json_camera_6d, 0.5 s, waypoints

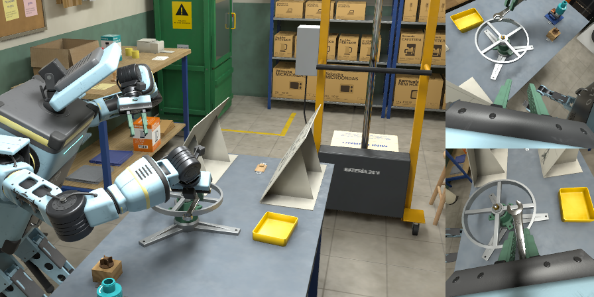R -77 140 1525, 12 48 87, 99 4 -16, 17. L -285 -58 1761, 20 96 -21, -94 13 -31, 34. Base. Camera 847, 0 -93 -36
{"right": {"position": [-0.077, 0.140, 1.525], "rotation": [0.112, -0.874, 0.473, 0.987, 0.042, -0.157], "gripper": 0.017}, "left": {"position": [-0.285, -0.058, 1.761], "rotation": [0.273, -0.262, -0.925, -0.941, 0.127, -0.314], "gripper": 0.034}, "base": [0.000, 0.000, 0.000]}

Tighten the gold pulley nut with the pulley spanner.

{"right": {"position": [-0.100, 0.150, 1.549], "rotation": [-0.078, -0.874, 0.480, 0.996, -0.044, 0.082], "gripper": 0.007}, "left": {"position": [-0.285, -0.058, 1.761], "rotation": [0.273, -0.263, -0.925, -0.941, 0.127, -0.314], "gripper": 0.034}, "base": [0.000, 0.000, 0.000]}
